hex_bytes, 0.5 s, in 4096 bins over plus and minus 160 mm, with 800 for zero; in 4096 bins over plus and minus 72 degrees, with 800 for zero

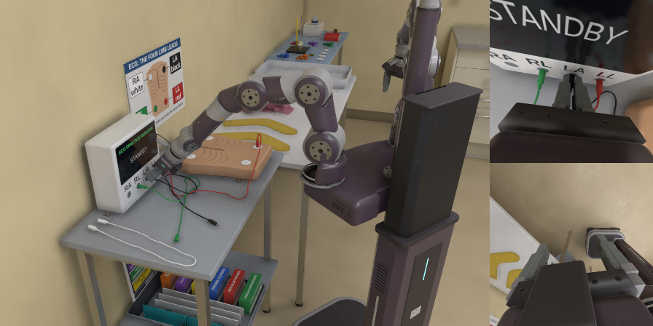R 600 594 1702, 2 99 13, 67 8 -74, 94. L -320 743 1308, -65 72 23, 32 -1 95, 11. Base. Camera 805, -1 47 88, 100 1 0

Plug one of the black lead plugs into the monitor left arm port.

7F57EB8018008008000007A27F97C1800800800FFF804804800
